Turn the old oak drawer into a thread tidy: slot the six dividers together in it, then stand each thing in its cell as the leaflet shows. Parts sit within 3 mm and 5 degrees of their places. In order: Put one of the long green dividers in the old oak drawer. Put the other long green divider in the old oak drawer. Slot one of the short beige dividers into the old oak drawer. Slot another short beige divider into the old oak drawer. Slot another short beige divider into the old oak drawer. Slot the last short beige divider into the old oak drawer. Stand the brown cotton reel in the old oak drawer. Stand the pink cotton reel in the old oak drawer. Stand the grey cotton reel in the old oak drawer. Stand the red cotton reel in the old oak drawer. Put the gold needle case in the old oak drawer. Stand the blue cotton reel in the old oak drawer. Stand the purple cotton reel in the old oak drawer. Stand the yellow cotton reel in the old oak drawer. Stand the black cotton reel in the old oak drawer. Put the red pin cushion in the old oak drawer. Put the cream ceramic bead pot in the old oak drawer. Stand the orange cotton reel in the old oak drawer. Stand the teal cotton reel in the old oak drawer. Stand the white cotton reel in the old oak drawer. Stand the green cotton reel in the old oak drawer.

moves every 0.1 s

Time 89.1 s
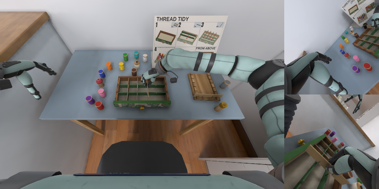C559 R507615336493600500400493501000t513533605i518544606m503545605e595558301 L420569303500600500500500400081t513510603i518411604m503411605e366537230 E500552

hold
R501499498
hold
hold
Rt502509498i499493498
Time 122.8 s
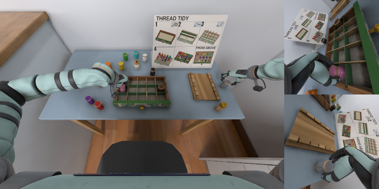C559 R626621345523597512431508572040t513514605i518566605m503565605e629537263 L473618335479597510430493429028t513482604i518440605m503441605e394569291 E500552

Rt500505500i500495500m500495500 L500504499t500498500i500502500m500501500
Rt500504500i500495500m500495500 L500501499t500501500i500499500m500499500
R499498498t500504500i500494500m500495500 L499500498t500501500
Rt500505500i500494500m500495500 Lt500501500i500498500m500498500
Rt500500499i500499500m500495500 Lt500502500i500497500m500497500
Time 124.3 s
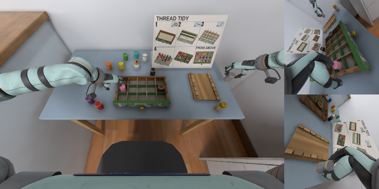C559 R617603343522596515423508563028t513518604i518559606m503559605e630530257 L463608327484597518411493456046t512490605i518431605m503431605e383559282 E500552

R453495490500483500500 L480501483500518500500
R450498490500482500500 L480501483500518500500
R450499489500482500500t500509498 L480501483500518501500
R450499489499482501500 L480501483500519501500
R450499489499482501500 L481501483500519500500
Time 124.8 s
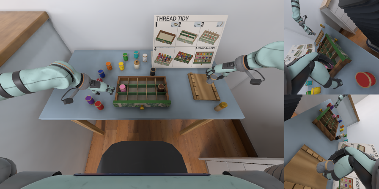C559 R590603338516596521406508534028t513518604i518559606m503559605e628529260 L453609318491597524401493490046t512490605i518431605m503431605e374552270 E500552

R450499489500481500500 L481500483500518500500
R450498490500481500500e492501520 L481501483500518501500
R450498489500482501500e490500522 L483502485500518501500
R450499489500482501500 L485503488499517501500
R450499490500482501500 L489506490499511501500
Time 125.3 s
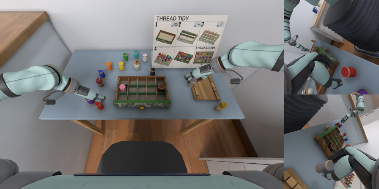C559 R562603333508596525400508499028t512518604i518559606m503559605e624530271 L444611311498597526403492522046t512490605i518431605m503431605e370547261 E500552

R451499490500482500500 L492508493500504500500
R451498489500482500500 L496505496500501500500
R451498489500482501500e478502530
R451499490500482501500 L500499498
R452499490500482500500
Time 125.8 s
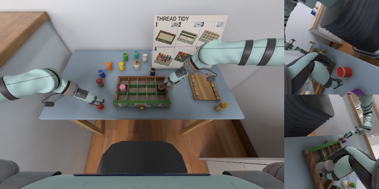C559 R534603328499596526407509465028t512518604i518559606m503559605e613532287 L442613309498597526403492523046t512490605i518431605m503431605e369548260 E500552

R452499490500482500500
R451498489500482501500
R451498489500483501500e463506527
R453499490500483500500e460506525
R460504491500484500500e462511521
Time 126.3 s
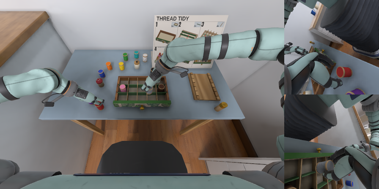C559 R507604323491597524424509436028t512518604i518559606m503559605e594535302 L442613309498597526403492523046t512490605i518431605m503431605e369548259 E500552

R469509493500487501500e470514515
R482512495
R494512497501498501500
R500507498 L502498499
hold
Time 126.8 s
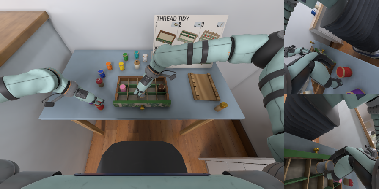C559 R500609321488597523430508429028t512518604i518559606m503559605e585541307 L442613309498597526403492523046t512490605i518431605m503431605e369548259 E500552

R501499499
hold
hold
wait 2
R503499499 L502498499
L503498499
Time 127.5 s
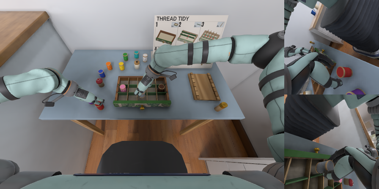C559 R501610322488596523430508429028t512518604i518559606m503559605e585541307 L443613309498597526403492523046t512490605i518431605m503431605e369548260 E500552

hold
L501499499
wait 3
Rt502508498
hold
hold
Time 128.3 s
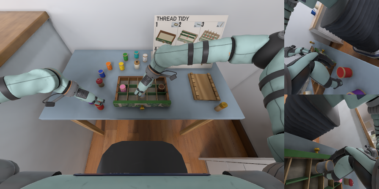C559 R501610322488596523430508429028t513518604i518559606m503559605e585541307 L443613309498597526403492523046t512490605i518431605m503431605e370548260 E500552

hold
hold
hold
R501505499499500500500 L501503499
R501511499497500500500t500508499 L502508499
R501514499497500500500 L502512500
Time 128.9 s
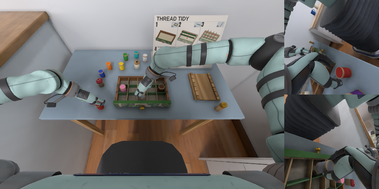C559 R501612322488597521430507429028t513518604i518559606m503559605e585543307 L443615309498597526403492523046t512490605i518431605m503431605e370549260 E500552

R502515498498500499500 L502514500t501497500i500503500m500503500
R502512499 L501512499t501494500i500505500m500505500
R501509498499500500500t500507499i500495499m500498500 L501508498i500505500m500505500
R501505498t500502500i500498500m500499500 L501503499t500495500i500505500m500505500
R501501499t500499500i500501500m500501500 L501500499t500496500i500505500m500505500
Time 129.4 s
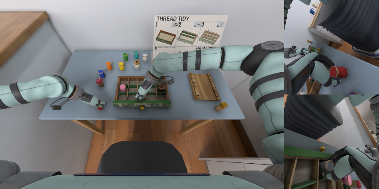C559 R501619321489598518430505429029t513517605i518559606m503559605e584548307 L443621309498597526403492523035t513485605i518436605m503437605e370553261 E500552

Rt500499500i500501500m500502500 Lt500496500i500505500m500505500
Rt500498500i500502500m500502500 Lt500496500i500505500m500505500
Rt500498500i500503500m500503500 Lt500501500i500501500m500505500
R501498499t500495500i500507500m500506500 Lt500498500i500502500m500501500
R501492499i500507500m500506500 Lt500493498i500504499
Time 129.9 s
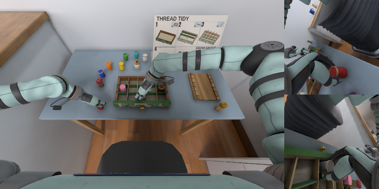C559 R501619321489598518430505429036t513514605i518562606m503563605e584548307 L443621309498597526403492523030t513484605i518440606m503442606e370553261 E500552

R501483499t500499500i500504500m500502500 L500497499t500490498i500505499m500500499
R506473498501501500500t500499500i500502500m500501500e506481498 L500491499t500492499i500504499
R514469496500503500500i500500499e515476494 L501483499i500505499m500503499
R529477495500509500500e530481486 L502472499
R543488493500514500500e541486478 L504464502500501500500t501493499
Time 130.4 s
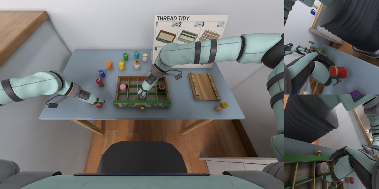C559 R508607320490597520425506434042t513512605i518567605m503566605e592538304 L443614309498597526403492523029t513482605i518440605m503441605e370549260 E500552

R550495492500515500500e543488473 L511465511500505500500i499506499
R552499491500515500500 L518472522500509500500t501491498
R551499492500515499500 L524484532500513500500i499506499
R551499493500515499500 L529494539500516500500
R551499492500515499500 L530499540500516500500m501503499
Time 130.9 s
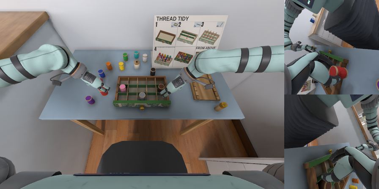C559 R535606316496597523409507459042t513512605i518567605m503566605e615533285 L454603323504597525410493542028t513481605i518440606m503441605e378553277 E500552

R551499491500515499500e529491457 L531499540501516500500e539512546
R551498491500515500500e525491456 L531498539501516500500
R551498491500515500500e521492455 L529499538501516501500
R550499491500515499500 L525506532502513501500
R550499492500515499500 L519511525502510500500
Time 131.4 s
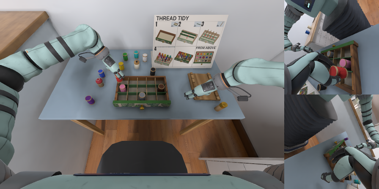C559 R564606312503597524401507487042t513512605i518567605m503566605e628528259 L469604344511597523426492567028t513482604i518440606m504441605e401558299 E500552

R549498492501515499500 L510513514501506500500
R549498492501515499500 L503513504
R549497492500515499500 L499508500
R548498492500515499500
R542500493500514499500
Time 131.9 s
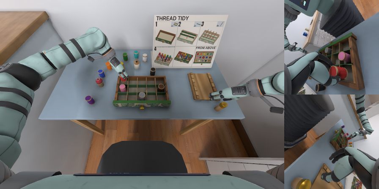C559 R592605308511597523402507516042t513512605i518567605m503566605e631524237 L473609348512597522430492571028t513482604i518440606m504441605e407561302 E500552

R534502495500512499500
R523504496500508499500
R512506497
R504504499
hold
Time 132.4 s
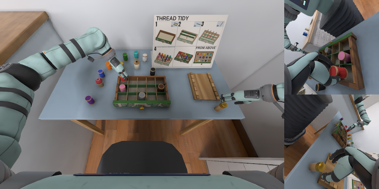C559 R603608306514597521404508528042t513512605i518567605m503566605e631523233 L472609349512597523430492570028t513482604i518440606m504441605e407561302 E500552

R499499499
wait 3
R499498499
hold
R497497499 L498498499
hold
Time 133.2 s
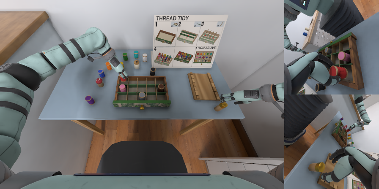C559 R603608306514597521404508528042t513512605i518567605m503566605e631523233 L472609349512597523429492570028t513482604i518440606m504441605e406561301 E500552

R498498499 L498499499
hold
hold
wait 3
R500504500 L499504499
R501511500501499500500 L499511499499500500500
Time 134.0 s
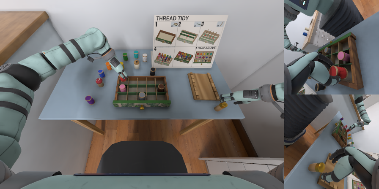C559 R603609306514597521404508528042t513512605i518567605m503566605e631524234 L472610349512597523429492570028t513482604i518440606m504441605e407562301 E500552

R501515500 L499515499
R499516499t500503500i500498501m500497500 L499516499499500500500
R499514499t500505500i500496501m500495500 L499513498
R499511499t500505500i500495500m500495500 L499508498t501493499i500505499
R499505498t500505500i500494500m500495500 L499504499t500498500i500502500m500501500
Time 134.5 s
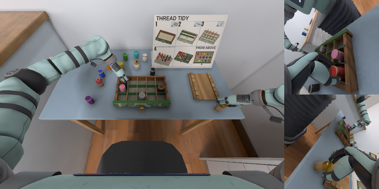C559 R603618306514597522404508527035t513515605i518564606m503562605e632526238 L472618348512597521430493571028t513482605i518440606m504441605e408566301 E500552

R499500498t500505500i500494500m500495500 L499501499t500501500i500499500m500499500
Rt500504500i500495500m500495500 Lt500501500i500498500m500498500
Rt500505500i500494500m500495500 Lt500502500i500498500m500498500
Rt500500499i500494500m500497500 Lt500502500i500497500m500497500
Rt500504499i499497499m500499499 L500498499t500505500i500494500m500494500
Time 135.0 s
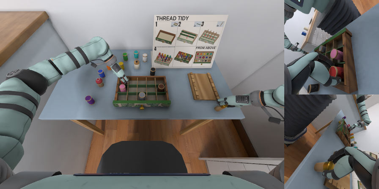C559 R603619306514597522404508527025t513519605i518557606m503556606e632526239 L472619349511597521430493571034t513484605i518438606m504439605e408566301 E500552

Rt501509498i499496498m501499499 L500492499t500505500i500494500m500494500
R499497499t501511498 L499484499
R499491499i500495499m500498499 L496474500m500498500
R499482499m500497499 L492468502500499500500m500498500
R498471499 L479476508500496500500t500502500i500499500m500498500
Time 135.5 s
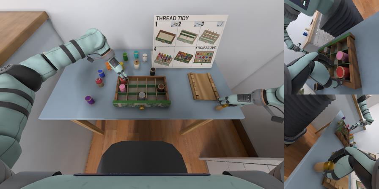C559 R603615306514597522404508527024t513520604i518557605m503557605e631525236 L471609349511597521429493570044t513489605i518432606m503432605e406561301 E500552

R495463499 L464488515500492499500
R481465501500496500500 L457497518501490499500e487495493
R466472503500492500500 L455503519501490500500e490496494
R456485504500489500500 L455505520501491500500
R450495505500488500500 L457506519501491500500
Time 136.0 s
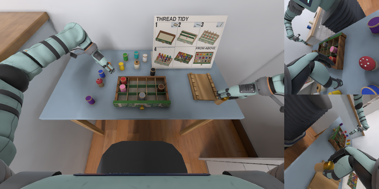C559 R590600308512596524402508517024t513520604i518557606m503557605e631523236 L449608360509597524418493557047t513491605i518431606m503431605e400559299 E500552

R449498505500488500500 L462506517501491501500
R449499504500488501500 L469506513501492501500
R449499504500488501500e495507542 L480508508
R449498504500488500500 L490508503
R449498504500488500500 L496504500
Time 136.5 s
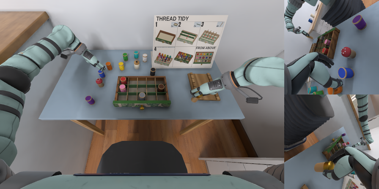C559 R562600311507597525401509494024t513520604i518557606m503557605e629527256 L434613366506597525413493548047t513491605i518431606m503431605e401561298 E500552

R449498504500488501500
R449498504500488501500 L500499499500499500500
R448498504501488501500e473505548
R449499504501488501500e467502547
R449499504500488501500e464506544
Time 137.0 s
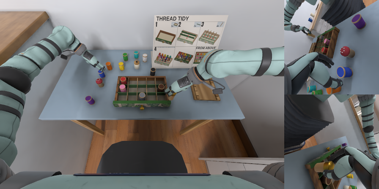C559 R533600314501597526405509471024t513520604i518557606m503557605e616530282 L434613366505597525412493547047t513491605i518431606m503431605e401561298 E500552

R449499504500488500500e461507541
R450498505501488501500 L500498498
R450498505501488501500
R450498504500488501500
R449498505500488501500
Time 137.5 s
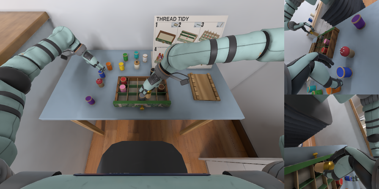C559 R505601317495597525414509450024t513520604i518557606m503557605e593534302 L434613366505597525412493547047t513491605i518431606m503431605e401561298 E500552

R449499505501488501500
R450499505501488501500e450510517
R452499505501489501500
R459504504501490501500
R468510503500492501500
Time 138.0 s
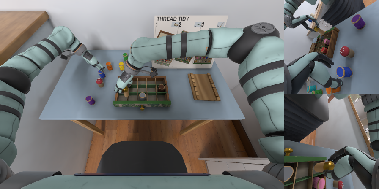C559 R478602320490597523427509432024t513520604i518557606m503557605e567540311 L434613366506597525412493547047t513491605i518431606m503431605e401561298 E500552

R482512502500496501500
R495512501501499501500
R501507500
hold
hold
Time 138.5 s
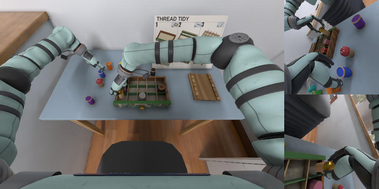C559 R473607321488597523430508429024t513520604i518557606m503557605e561545311 L434613366506597525412493547047t513491605i518431606m503431605e401561298 E500552

hold
hold
hold
hold
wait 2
R502499499 L503497498
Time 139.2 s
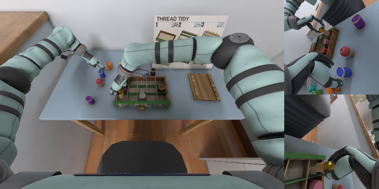C559 R473607321488597523430508429024t513520604i518557606m503557605e561545311 L434613366506597525412493547047t513491605i518431606m503431605e401561298 E500552

R503499499
hold
L501498499
hold
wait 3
Rt500508498
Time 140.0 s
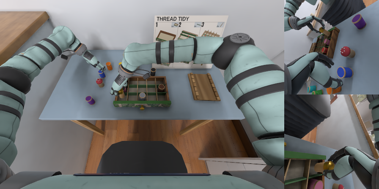C559 R473607321488597523430508429024t513520604i518557606m503557605e562546311 L435613366506597525412493547047t513491605i518431606m503431605e401561298 E500552

hold
hold
hold
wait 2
R501505498 L502503498
R501511498 L502508498501501501500
